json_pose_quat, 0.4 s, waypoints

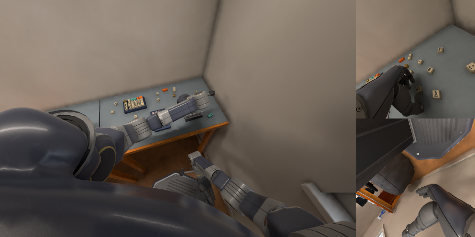R 108 -149 656, -73 -62 27, -19 -19 -96, 96, tips 15 -12 123, 21 106 124, 4 106 125, -13 107 122, -28 104 102. L 554 138 808, 4 5 -100, -61 -79 -6, 20, tips 17 -22 106, 17 -71 108, 6 -44 74, -10 -40 66, -22 -39 60. Base. Camera 97 24 1438, 48 18 -86, 34 -94 0
{"right": {"position": [0.108, -0.149, 0.656], "rotation": [0.326, -0.260, -0.546, 0.727], "gripper": 0.096, "thumb": [0.015, -0.012, 0.123], "index": [0.021, 0.106, 0.124], "middle": [0.004, 0.106, 0.125], "ring": [-0.013, 0.107, 0.122], "little": [-0.028, 0.104, 0.102]}, "left": {"position": [0.554, 0.138, 0.808], "rotation": [0.030, -0.945, 0.325, -0.012], "gripper": 0.020, "thumb": [0.017, -0.022, 0.106], "index": [0.017, -0.071, 0.108], "middle": [0.006, -0.044, 0.074], "ring": [-0.010, -0.040, 0.066], "little": [-0.022, -0.039, 0.060]}, "base": [0.000, 0.000, 0.000]}

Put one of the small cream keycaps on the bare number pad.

{"left": {"position": [0.554, 0.139, 0.791], "rotation": [0.029, -0.946, 0.322, -0.010], "little": [-0.021, -0.039, 0.060]}}
